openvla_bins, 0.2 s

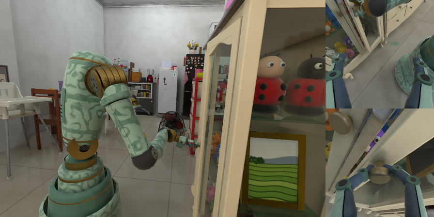R 171 184 725, 94 34 -5, 14 -50 -85, 9, tips 0 -12 95, 0 8 94. L -130 42 909, 49 64 -59, -85 20 -50, 83, tips 0 50 96, 0 -49 97. Camera 978, 4 -99 -17

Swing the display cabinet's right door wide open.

96 128 122 112 107 128 0 128 128 128 128 128 128 128 128 128 128 128 128 255 128 128 128 128 128 128
